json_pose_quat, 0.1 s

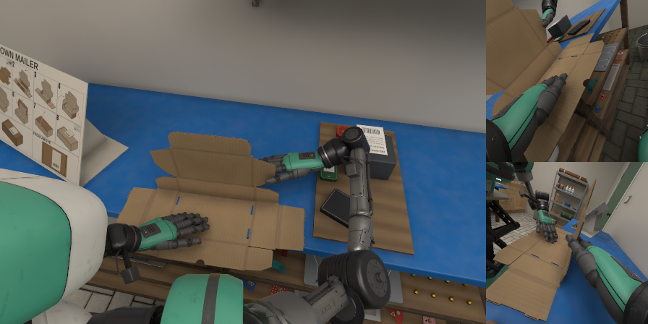R 486 -340 851, -27 36 -89, 18 93 32, 32, tips 58 103 74, 27 147 92, 4 153 101, -17 145 98, -40 124 84. L 354 -73 776, 1 -17 -99, -64 75 -13, 30, tips 55 -104 74, 27 -144 97, 4 -154 101, -18 -145 97, -40 -122 87. Base. Camera 0 -242 1513, 67 0 -74, 0 -100 0
{"right": {"position": [0.486, -0.340, 0.851], "rotation": [0.148, -0.065, -0.971, -0.176], "gripper": 0.032, "thumb": [0.058, 0.103, 0.074], "index": [0.027, 0.147, 0.092], "middle": [0.004, 0.153, 0.101], "ring": [-0.017, 0.145, 0.098], "little": [-0.040, 0.124, 0.084]}, "left": {"position": [0.354, -0.073, 0.776], "rotation": [0.027, 0.342, -0.936, 0.081], "gripper": 0.030, "thumb": [0.055, -0.104, 0.074], "index": [0.027, -0.144, 0.097], "middle": [0.004, -0.154, 0.101], "ring": [-0.018, -0.145, 0.097], "little": [-0.040, -0.122, 0.087]}, "base": [0.000, 0.000, 0.000]}

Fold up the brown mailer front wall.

{"right": {"position": [0.454, -0.338, 0.825], "rotation": [0.209, -0.084, -0.964, -0.144], "gripper": 0.030, "thumb": [0.055, 0.105, 0.074], "index": [0.031, 0.146, 0.091], "ring": [-0.017, 0.144, 0.098], "little": [-0.040, 0.123, 0.085]}, "left": {"position": [0.351, -0.068, 0.763], "rotation": [0.046, 0.345, -0.936, 0.049], "gripper": 0.015, "index": [0.027, -0.143, 0.097], "middle": [0.003, -0.137, 0.116], "ring": [-0.018, -0.131, 0.110], "little": [-0.040, -0.124, 0.083]}}
